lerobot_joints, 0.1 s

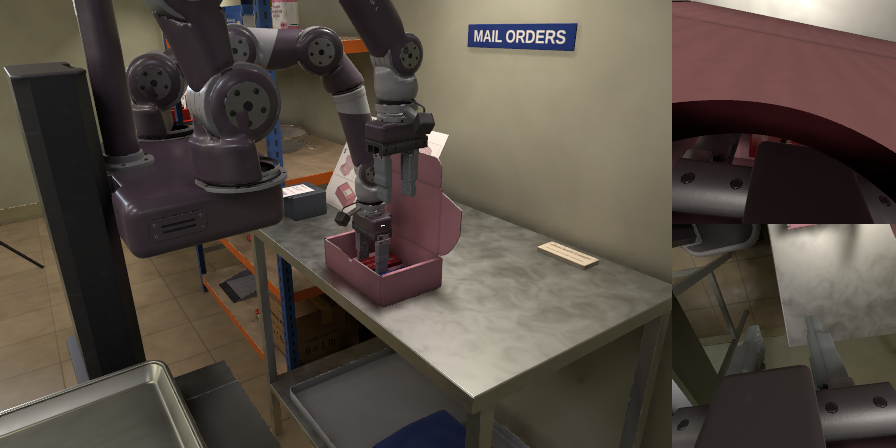R joints 3 -18 62 101 0 35 -93, 333 -203 275, 0 0 -100, 100 0 0, 41. L joints -23 72 9 84 -1 15 20, 446 28 19, 0 0 -100, -5 -100 0, 69. Torso joints 925. Base. Camera -204 -871 560, 49 79 -37, 84 -54 -4
{"right_j1.pos": 2.8, "right_j2.pos": -18.5, "right_j3.pos": 62.3, "right_j4.pos": 100.6, "right_j5.pos": 0.0, "right_j6.pos": 35.4, "right_j7.pos": -92.7, "right_grip.pos": 44, "left_j1.pos": -22.7, "left_j2.pos": 72.2, "left_j3.pos": 9.3, "left_j4.pos": 83.7, "left_j5.pos": -0.7, "left_j6.pos": 14.8, "left_j7.pos": 20.2, "left_grip.pos": 73, "t1.pos": 924.6, "forward.pos": 0.0, "left.pos": 0.0, "turn_left.pos": 0.0}

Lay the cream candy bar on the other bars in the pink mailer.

{"right_j1.pos": 2.8, "right_j2.pos": -18.6, "right_j3.pos": 62.3, "right_j4.pos": 100.7, "right_j5.pos": 0.0, "right_j6.pos": 35.4, "right_j7.pos": -92.7, "right_grip.pos": 44, "left_j1.pos": -22.9, "left_j2.pos": 64.4, "left_j3.pos": 10.0, "left_j4.pos": 89.9, "left_j5.pos": -0.7, "left_j6.pos": 15.6, "left_j7.pos": 20.4, "left_grip.pos": 73, "t1.pos": 924.7, "forward.pos": 0.0, "left.pos": 0.0, "turn_left.pos": 0.0}
